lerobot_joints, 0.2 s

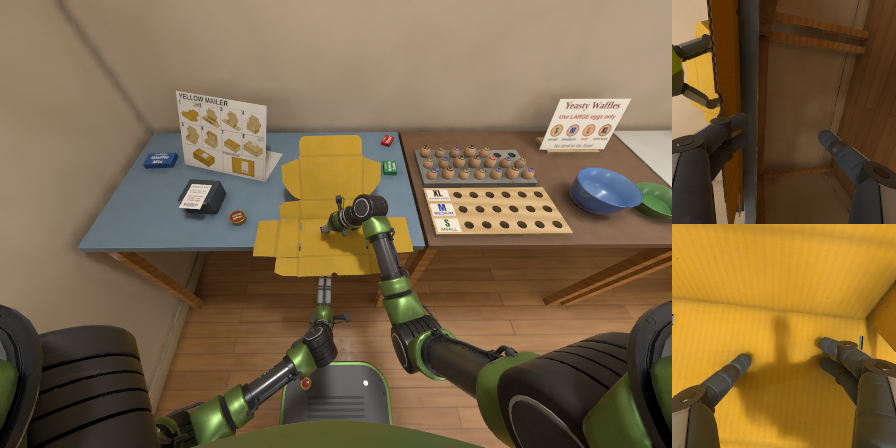R joints -16 14 97 36 -86 89, 594 -16 842, 41 4 -91, 22 -97 5, 74, tips 0 -45 145, 12 46 147, -12 46 146. L joints -55 -23 105 -34 -61 64, 412 33 760, 98 -3 -20, -20 1 -98, 75, tips 0 47 145, 12 -46 147, -12 -46 146. Torso joints 580. Base. Camera 100 -1 1575, 57 0 -82, 0 -100 0
{"right_j1.pos": -16.0, "right_j2.pos": 13.5, "right_j3.pos": 96.8, "right_j4.pos": 36.1, "right_j5.pos": -86.3, "right_j6.pos": 89.2, "right_grip.pos": 59, "right_thumb_x.pos": 0.0, "right_thumb_y.pos": -45.0, "right_thumb_z.pos": 145.3, "right_index_x.pos": 11.5, "right_index_y.pos": 45.7, "right_index_z.pos": 146.7, "right_middle_x.pos": -11.5, "right_middle_y.pos": 46.1, "right_middle_z.pos": 146.3, "left_j1.pos": -54.6, "left_j2.pos": -23.0, "left_j3.pos": 104.7, "left_j4.pos": -34.1, "left_j5.pos": -61.0, "left_j6.pos": 63.9, "left_grip.pos": 60, "left_thumb_x.pos": 0.0, "left_thumb_y.pos": 46.7, "left_thumb_z.pos": 145.4, "left_index_x.pos": 11.5, "left_index_y.pos": -45.7, "left_index_z.pos": 146.6, "left_middle_x.pos": -11.5, "left_middle_y.pos": -45.6, "left_middle_z.pos": 146.3, "t1.pos": 579.6, "forward.pos": 0.0, "left.pos": 0.0, "turn_left.pos": 0.0}

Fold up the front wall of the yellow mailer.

{"right_j1.pos": -16.7, "right_j2.pos": 13.4, "right_j3.pos": 95.4, "right_j4.pos": 34.1, "right_j5.pos": -85.4, "right_j6.pos": 88.8, "right_grip.pos": 63, "right_thumb_x.pos": 0.0, "right_thumb_y.pos": -51.0, "right_thumb_z.pos": 146.6, "right_index_x.pos": 11.5, "right_index_y.pos": 46.2, "right_index_z.pos": 146.2, "right_middle_x.pos": -11.5, "right_middle_y.pos": 46.0, "right_middle_z.pos": 146.4, "left_j1.pos": -54.4, "left_j2.pos": -22.8, "left_j3.pos": 104.5, "left_j4.pos": -34.0, "left_j5.pos": -60.9, "left_j6.pos": 63.7, "left_grip.pos": 60, "left_thumb_x.pos": 0.0, "left_thumb_y.pos": 47.0, "left_thumb_z.pos": 145.3, "left_index_x.pos": 11.5, "left_index_y.pos": -45.5, "left_index_z.pos": 146.3, "left_middle_x.pos": -11.5, "left_middle_y.pos": -46.0, "left_middle_z.pos": 146.3, "t1.pos": 578.8, "forward.pos": -0.1, "left.pos": -0.2, "turn_left.pos": 0.0}
